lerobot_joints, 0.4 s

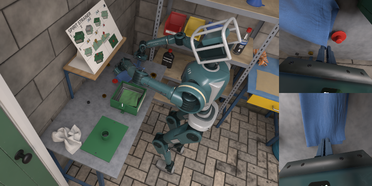R joints 80 27 -105 56 -80 64 -68, 591 -212 15, 3 11 -99, 100 8 4, 3. L joints 88 0 -122 48 88 -44 48, 667 22 58, 46 -7 -88, 15 99 0, 8. Torso joints 406. Base. Camera -6 985 1228, 27 -59 -76, -86 -51 9
{"right_j1.pos": 80.4, "right_j2.pos": 27.2, "right_j3.pos": -105.5, "right_j4.pos": 55.7, "right_j5.pos": -80.5, "right_j6.pos": 64.1, "right_j7.pos": -68.1, "right_grip.pos": 3, "left_j1.pos": 87.9, "left_j2.pos": 0.4, "left_j3.pos": -121.7, "left_j4.pos": 48.1, "left_j5.pos": 88.4, "left_j6.pos": -44.2, "left_j7.pos": 48.5, "left_grip.pos": 8, "t1.pos": 406.0, "forward.pos": 0.0, "left.pos": 0.0, "turn_left.pos": 0.0}

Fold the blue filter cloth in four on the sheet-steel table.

{"right_j1.pos": 80.1, "right_j2.pos": 27.1, "right_j3.pos": -105.5, "right_j4.pos": 55.5, "right_j5.pos": -80.5, "right_j6.pos": 63.9, "right_j7.pos": -68.3, "right_grip.pos": 6, "left_j1.pos": 83.2, "left_j2.pos": -2.5, "left_j3.pos": -120.1, "left_j4.pos": 39.3, "left_j5.pos": 89.5, "left_j6.pos": -43.5, "left_j7.pos": 42.8, "left_grip.pos": 0, "t1.pos": 405.8, "forward.pos": 0.0, "left.pos": 0.0, "turn_left.pos": 0.0}
